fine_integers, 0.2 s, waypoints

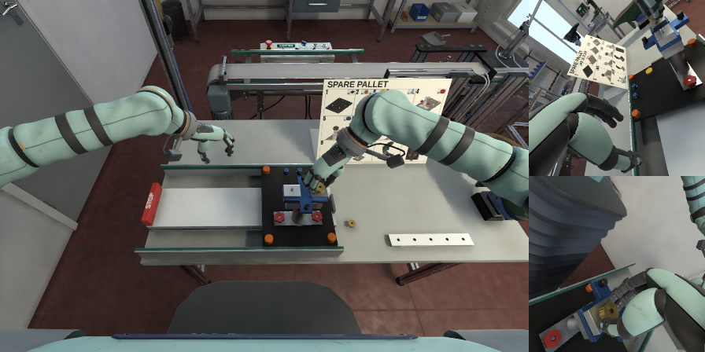R 366 -131 252, 0 -1 -100, -37 93 -1, 18, tips 12 24 104, 19 55 105, 5 54 106. L 461 120 250, 0 0 -100, -50 87 0, 46, tips 13 -10 105, 20 -68 106, 5 -69 105. Base. Head 0 54. Camera 76 -1 718, 57 0 -82, 0 -100 0
36625,-13112,25160,5858,-30862,182,1845,1187,2366,10445,1943,5535,10504,516,5406,10558,46112,12017,24992,8105,-30347,4,4617,1314,-981,10476,1999,-6835,10581,510,-6880,10522,0,0,0,10,9481

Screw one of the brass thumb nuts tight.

36625,-13112,25160,-7958,-30452,129,234,1485,4206,9899,1843,4726,10317,512,4496,10185,46086,12079,25006,8107,-30312,-69,4625,1301,-986,10479,1998,-6855,10582,603,-6850,10516,5,-43,0,14,9480
